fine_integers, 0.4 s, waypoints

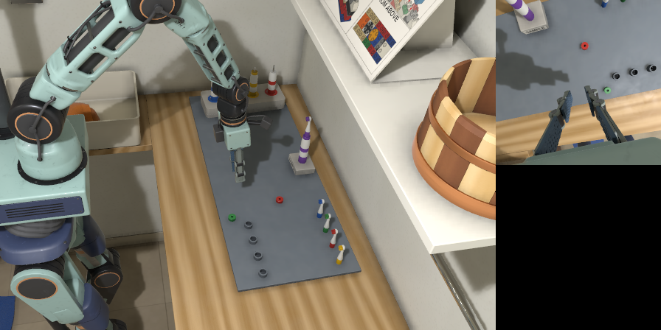R 476 62 108, 11 1 -99, 4 -100 -1, 32. Base. Camera 204 -951 1132, 20 69 -69, 97 -22 6
47611,6169,10813,-31283,-636,-1774,3198,0,0,0

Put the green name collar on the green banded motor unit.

45130,-1061,6960,-31372,-219,-1392,3199,-20,4,0
